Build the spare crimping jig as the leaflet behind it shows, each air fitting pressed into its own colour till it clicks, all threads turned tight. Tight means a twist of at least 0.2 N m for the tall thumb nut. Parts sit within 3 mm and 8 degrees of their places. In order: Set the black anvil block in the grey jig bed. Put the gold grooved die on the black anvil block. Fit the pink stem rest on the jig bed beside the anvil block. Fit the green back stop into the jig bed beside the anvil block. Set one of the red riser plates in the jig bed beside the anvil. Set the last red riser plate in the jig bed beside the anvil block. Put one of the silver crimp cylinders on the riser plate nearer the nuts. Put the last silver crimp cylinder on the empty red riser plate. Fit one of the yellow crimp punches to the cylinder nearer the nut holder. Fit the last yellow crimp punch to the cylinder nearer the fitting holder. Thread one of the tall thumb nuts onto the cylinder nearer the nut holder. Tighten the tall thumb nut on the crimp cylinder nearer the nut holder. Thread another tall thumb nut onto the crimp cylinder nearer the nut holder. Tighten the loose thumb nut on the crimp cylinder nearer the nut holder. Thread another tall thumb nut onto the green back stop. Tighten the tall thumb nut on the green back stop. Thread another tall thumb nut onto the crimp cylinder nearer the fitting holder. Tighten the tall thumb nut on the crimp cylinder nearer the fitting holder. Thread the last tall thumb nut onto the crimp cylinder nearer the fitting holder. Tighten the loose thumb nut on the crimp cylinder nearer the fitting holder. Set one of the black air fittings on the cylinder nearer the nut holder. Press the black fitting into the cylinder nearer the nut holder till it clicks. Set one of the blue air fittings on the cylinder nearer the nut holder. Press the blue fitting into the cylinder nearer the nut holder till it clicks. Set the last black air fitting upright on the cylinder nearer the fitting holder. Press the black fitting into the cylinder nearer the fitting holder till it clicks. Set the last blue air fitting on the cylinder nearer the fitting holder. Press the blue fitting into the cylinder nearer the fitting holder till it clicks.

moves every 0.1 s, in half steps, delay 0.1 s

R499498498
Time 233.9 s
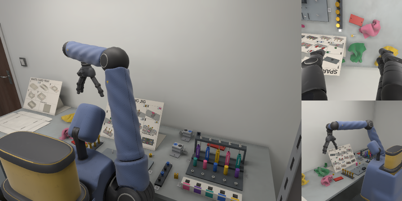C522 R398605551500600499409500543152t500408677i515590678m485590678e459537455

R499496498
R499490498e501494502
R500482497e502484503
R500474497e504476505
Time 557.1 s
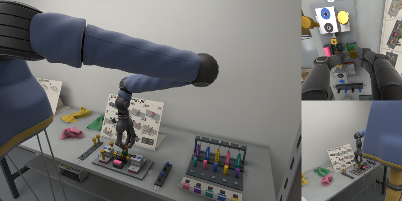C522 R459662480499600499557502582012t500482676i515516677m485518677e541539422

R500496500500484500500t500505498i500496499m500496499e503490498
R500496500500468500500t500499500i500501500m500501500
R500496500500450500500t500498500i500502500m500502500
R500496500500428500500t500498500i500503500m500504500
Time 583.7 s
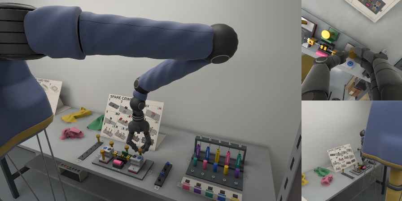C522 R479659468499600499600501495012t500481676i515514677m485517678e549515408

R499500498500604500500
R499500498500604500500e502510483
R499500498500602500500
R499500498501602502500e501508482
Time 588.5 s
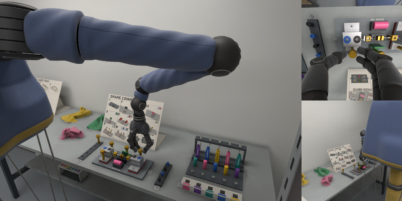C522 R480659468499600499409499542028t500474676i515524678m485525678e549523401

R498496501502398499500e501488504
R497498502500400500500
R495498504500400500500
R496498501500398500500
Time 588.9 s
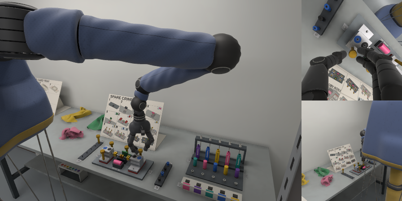C522 R480659468499600499404498471028t500474676i515524678m485525678e549522402

R496496501502398499500e501492502
R496496501502400499500
R494498499500400500500e502490503
R494498499500400500500
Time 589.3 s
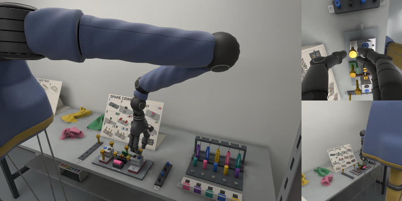C522 R480659469499600499449499414028t500474676i515524678m485525678e549521404

R496498501500400500500e503492500
R496498498500400500500
R496496498500398500500e503488500
R495496496500398500500
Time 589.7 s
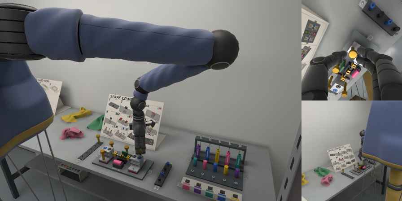C522 R480659469499600499519499402028t500474676i515524678m485525678e549519406

R494496499500398500500e502488503
R494498499501398502500
R496498498501398502500e500488500
R496498495502398499500
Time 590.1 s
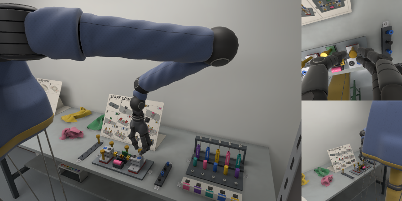C522 R479659469499600499580500440028t500474676i515524678m485525678e549517407

R496496498502400499500
R498498497500400500500e502492499
R498498497500398500500
R499498498500418500500
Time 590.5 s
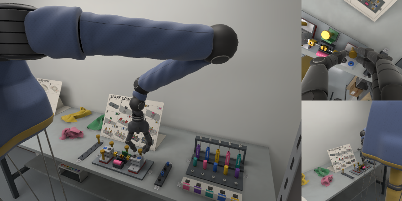C522 R479659468499600499600501509028t500474676i515524678m485525678e549515409

R499496498500456500500
R499496498
hold
hold
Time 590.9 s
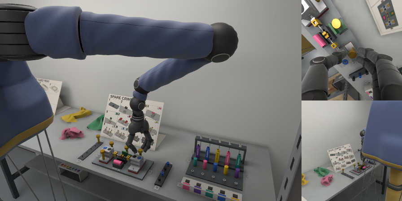C522 R479659468499600499589502546028t500474676i515524678m485525678e549514409

R497498500500504500500t500505500i500496500m500495500
R496500498500506500500
R496500498500508500500i500496500m500495500
R496498498500516500500t500504500i500496500m500496500e499498498
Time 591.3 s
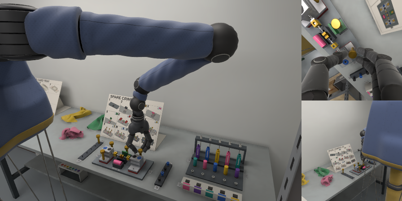C522 R479659468499600499590502544022t500477676i515522678m485522678e549515409

R497496500500536500500t500508497i500494498m500493497
R498496501500558500500t500519492i500486495m500485494
R498498501499578498500t500521490i500484493m500482492
R497496502499594498500t500517493i500488496m500486495e501508494
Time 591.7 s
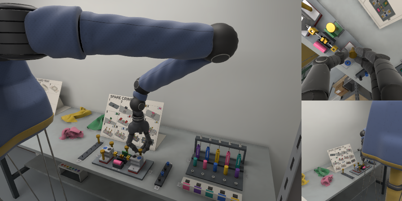C522 R479659468498600499598502521014t500482676i515518677m485518677e549515408

R497496502500598500500t500518492i500488495m500486495
R498496501500600500500t500518492i500487495e502506486
R498496501500602500500
R498496501499600498500i500488495
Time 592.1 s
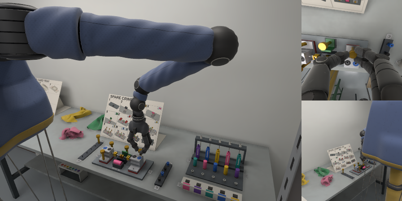C522 R479659468498600499588501453012t500482675i515517677m485517677e549517407

R500496500499600498500t500517493e501508489
R500496500499600498500
R500496500500602500500
R500496500500600500500t500516493i500489496m500487495e501506484
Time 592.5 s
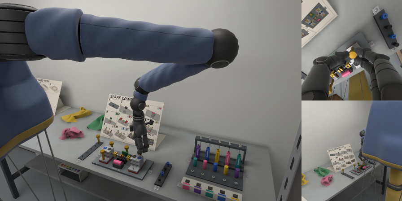C522 R479659469499600498534499406012t500482675i515517677m485517677e549519406

R500496497500600500500m500488495
R500496497499600498500t500515493
R500496497499602498500e501504489
R500496497499602498500
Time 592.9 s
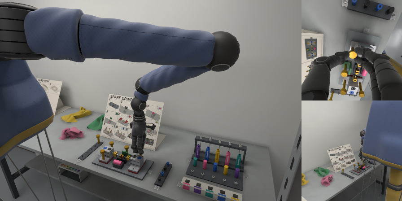C522 R480659469499600499463498407012t500482675i515517677m485517677e549521404

R499496496500600500500
R499496496500600500500
R499496496500600500500e499508486
R498496497499600498500
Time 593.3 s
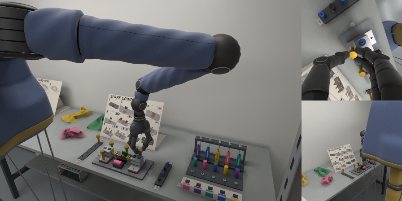C522 R480659468499600499410498456012t500483675i515517677m485517677e549523402

R496496495499600498500e501504492
R496496495500600500500
R496496495500600500500
R496496495500600500500e498504491
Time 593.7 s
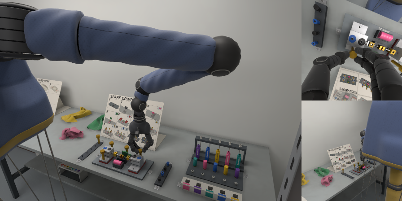C522 R480659468499600499404499526012t500483675i515517677m485517677e549524400

R495496496500602500500
R495496496500602500500
R496496498500600500500t500516493i500488495m500486495
R494496499499600498500e500504497
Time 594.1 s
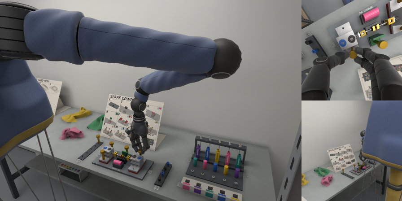C522 R480659467499600499446500584012t500483675i515517677m485518677e549525399

R494496499499600498500
R494496499500598500500
R494496499500598500500e501504489
R496496501500594500500
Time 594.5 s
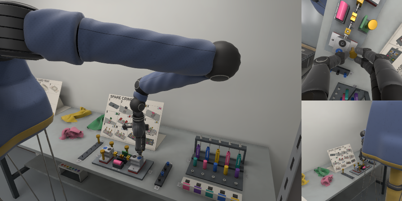C522 R479659467499600499515501599012t500483675i515517677m485517677e548527398

R496496501500596500500
R497496500500572500500
R497496500500534500500
hold
